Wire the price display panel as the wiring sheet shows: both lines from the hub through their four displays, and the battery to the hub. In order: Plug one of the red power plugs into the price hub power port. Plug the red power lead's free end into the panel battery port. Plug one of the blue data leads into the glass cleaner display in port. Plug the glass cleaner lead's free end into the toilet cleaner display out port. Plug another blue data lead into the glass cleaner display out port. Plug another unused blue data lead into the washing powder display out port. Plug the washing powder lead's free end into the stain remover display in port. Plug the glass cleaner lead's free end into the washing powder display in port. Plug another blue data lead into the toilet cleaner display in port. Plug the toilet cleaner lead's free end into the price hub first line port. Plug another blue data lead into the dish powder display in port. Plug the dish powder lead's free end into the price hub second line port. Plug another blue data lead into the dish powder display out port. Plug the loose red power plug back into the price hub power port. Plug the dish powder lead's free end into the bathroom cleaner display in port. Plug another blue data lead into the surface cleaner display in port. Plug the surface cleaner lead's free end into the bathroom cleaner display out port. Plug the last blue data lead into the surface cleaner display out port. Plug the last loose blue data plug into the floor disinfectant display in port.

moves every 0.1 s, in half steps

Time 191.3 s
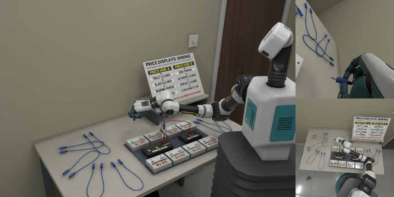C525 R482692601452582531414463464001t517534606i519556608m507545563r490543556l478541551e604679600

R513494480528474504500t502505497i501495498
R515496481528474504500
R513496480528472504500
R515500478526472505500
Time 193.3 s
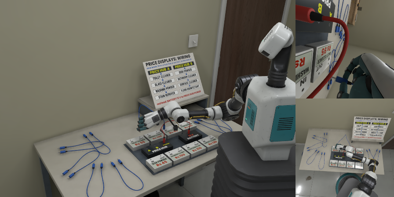C525 R490700589422551537454493412001t519534606i520556608m507545563r490543556l478541551e616679601

hold
hold
hold
hold
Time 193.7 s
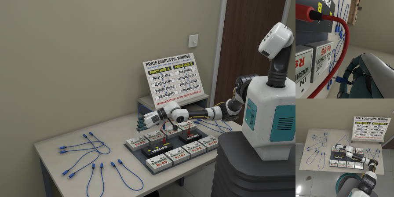C525 R489700589422551537454493412001t519534606i520556608m507545563r490543556l478541551e616679600

hold
Rt500505498i500494496
hold
R501502496504500501500
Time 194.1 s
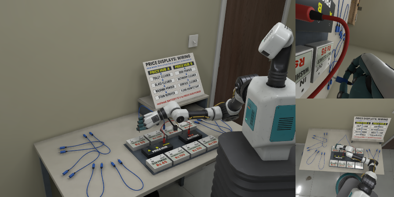C525 R489700589422551537454493412001t519534606i519556608m507545563r490543556l478541551e616679600

R502510494509500502500
R502520494509500502500
R501524496507500501500
R500520497
